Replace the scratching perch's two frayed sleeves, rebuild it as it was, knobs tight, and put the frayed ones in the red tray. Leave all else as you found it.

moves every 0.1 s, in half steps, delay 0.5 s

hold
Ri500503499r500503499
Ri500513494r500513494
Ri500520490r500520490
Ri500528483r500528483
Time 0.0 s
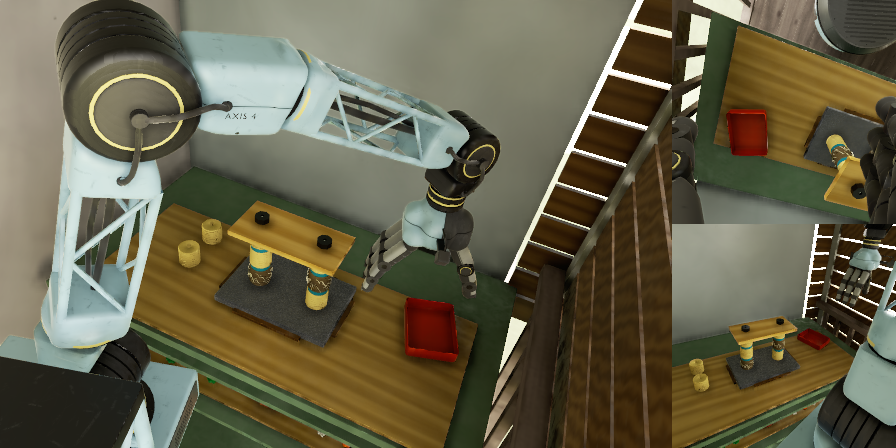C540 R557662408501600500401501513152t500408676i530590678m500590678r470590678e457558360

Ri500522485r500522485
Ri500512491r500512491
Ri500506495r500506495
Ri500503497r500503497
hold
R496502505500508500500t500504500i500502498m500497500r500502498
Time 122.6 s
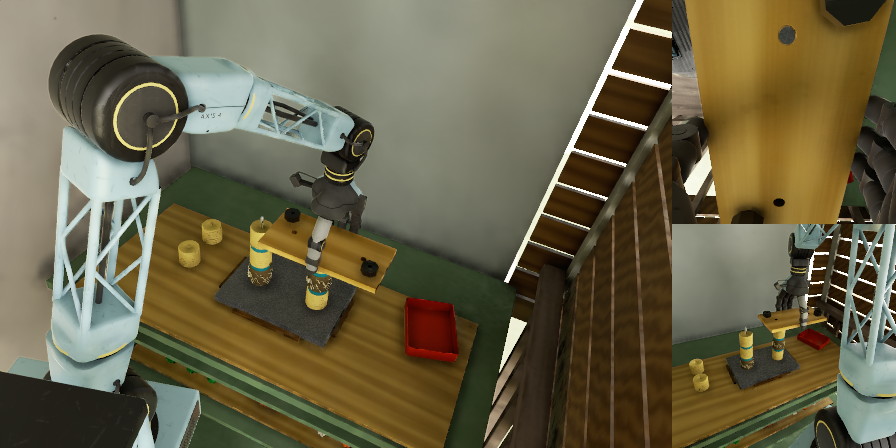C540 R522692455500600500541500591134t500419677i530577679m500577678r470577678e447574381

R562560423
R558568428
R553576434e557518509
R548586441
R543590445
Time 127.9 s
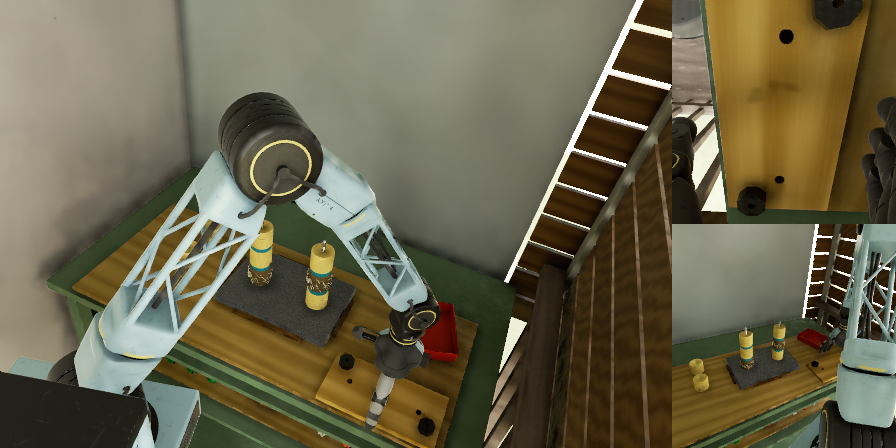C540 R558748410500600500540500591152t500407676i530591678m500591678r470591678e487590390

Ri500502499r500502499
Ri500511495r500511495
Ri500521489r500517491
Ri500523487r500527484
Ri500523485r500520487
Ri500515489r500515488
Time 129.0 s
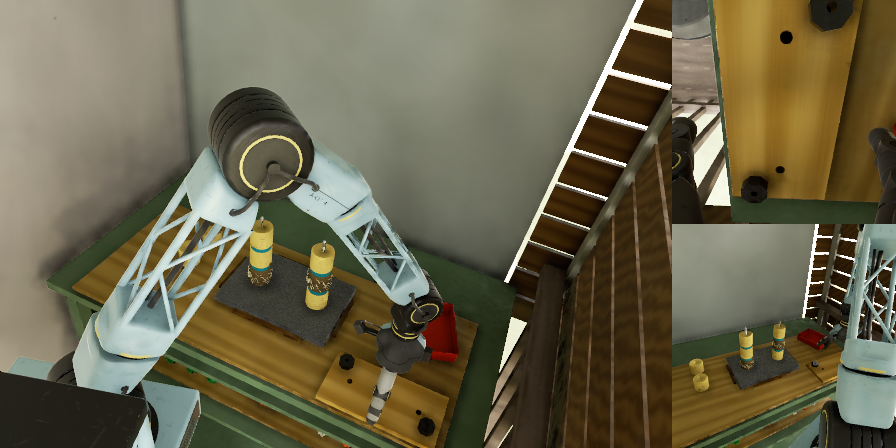C540 R558746410499600500541501591152t500407676i530621660m500591678r470619662e485589389

R493460510500500497500t500503500m500496500
R484444522498498494500t500507500m500492500
R475430539496492491500t500510500m500490500
R464424552495488486500t500511500m500490500
R457422563492488483500t500510499m500490500
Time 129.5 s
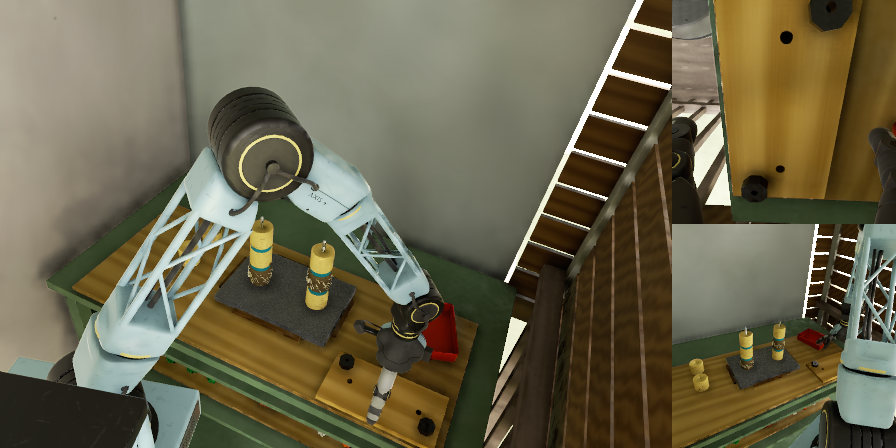C540 R558744410500600500541500591152t500407676i530625657m500591678r470625657e484588389

R454426568493486480500t500508499m500489500
R452430572493486480500t500507500m500489500
R450436573493486480500t500506500m500489500
R450438576493486480500t500507500m500489500
R449442579494486479500t500507500m500489500
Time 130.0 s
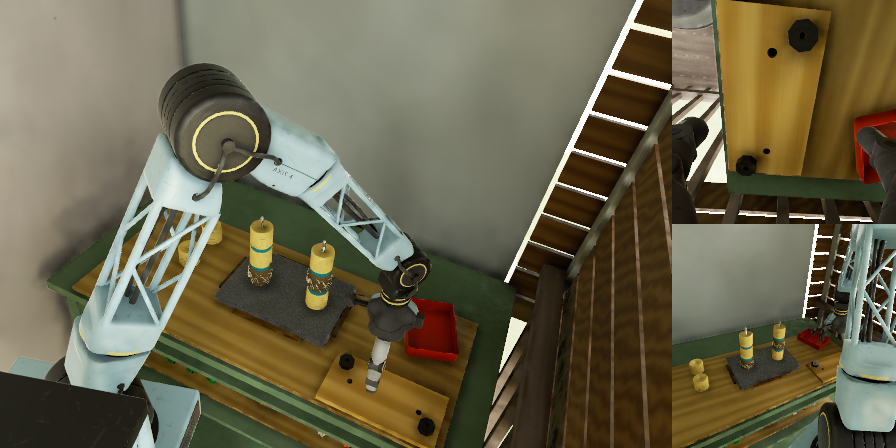C540 R552727420509600497535499594132t500421676i530625657m500576678r470625657e466580387

R449444579494486479500t500508500m500489500
R446446578495486481500t500508500m500488500
R446450581497486480500t500509500m500495500
R444454582497486480500t500509500m500495500
R444460582497486480500t500509500m500496500
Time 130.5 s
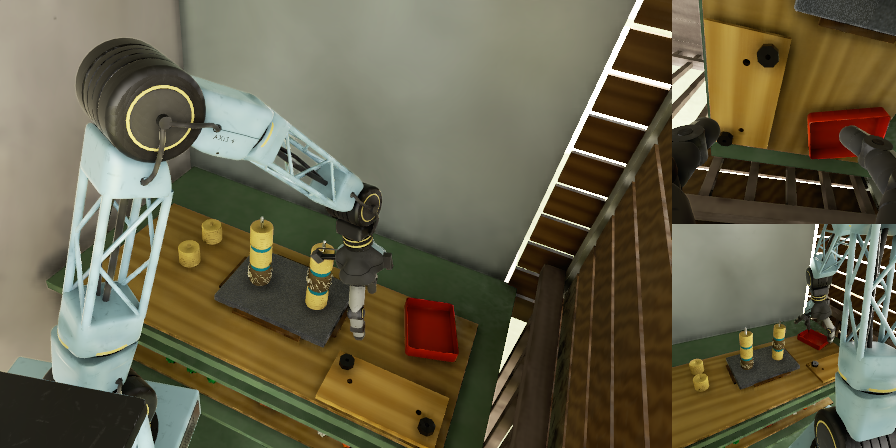C540 R539710440528596494523500597106t500430676i530625657m500559678r470625657e449575384

R445466582498486481500t500509500
R450476576498488484500t500509500
R458490564499492488500t500500499m500495500
R471506547t500505499i500496504m500487498r500496504
R485518526t500502500i500501500m500501500r500501500
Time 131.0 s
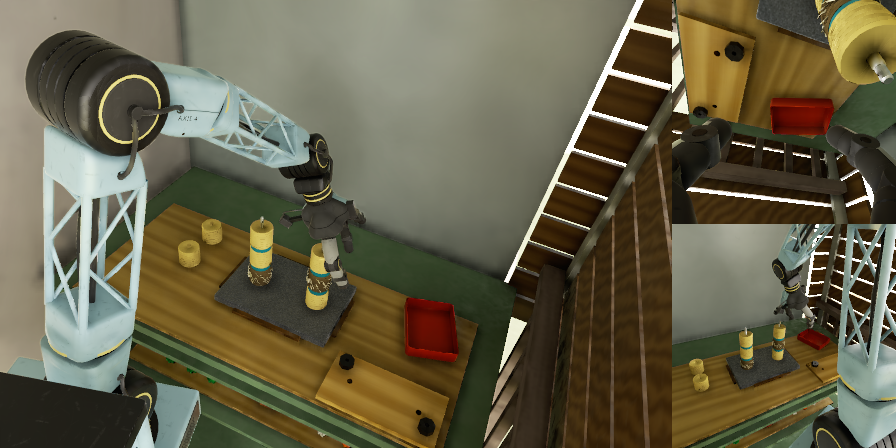C540 R526697460545589495511500599084t500442676i530625657m500549678r470625657e440574383

R494516512i500501500m500501500r500501500
R498510504t500503500m500507501
hold
hold
Rt500501500
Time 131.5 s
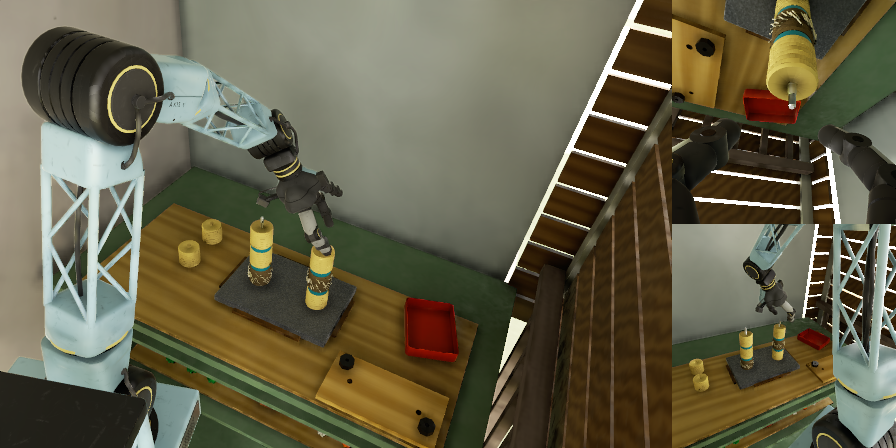C540 R517695475553585497505500600067t500449676i530624658m500539677r470624658e438575388

R500506500
R500514500
R500530500
R500546503
R500556503
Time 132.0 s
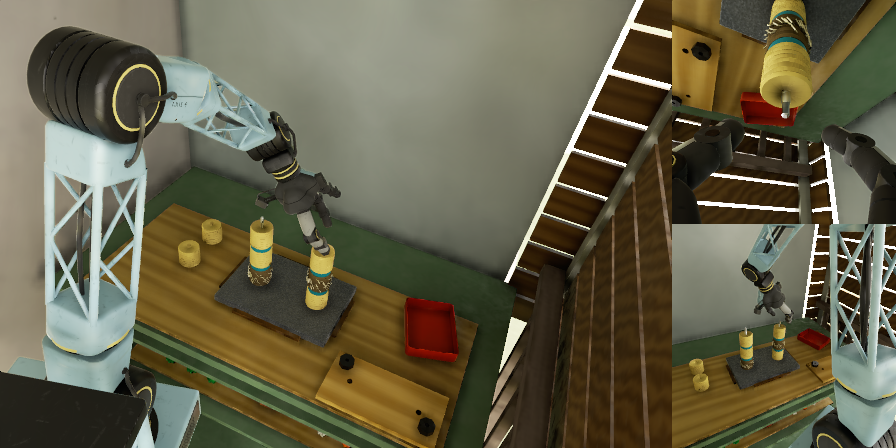C540 R516697475553585498505500600071t500451676i530625657m500546678r470625657e438575389

R498560501
R500552500
R499540498
R500522500
R500508500
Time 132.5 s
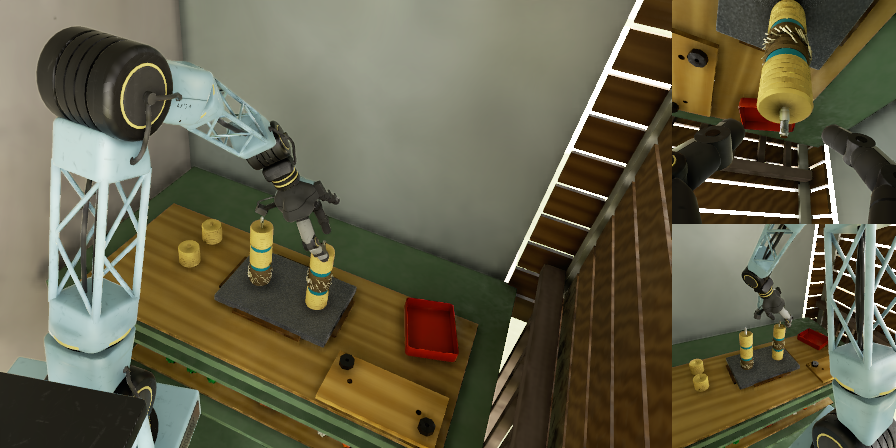C540 R516705476553585497505500600071t500452676i530625657m500546678r470625657e440577395

hold
Rt500502500m500498500
Rt500505500m500495500
Rt500509500m500491500
Rt500511500m500489500
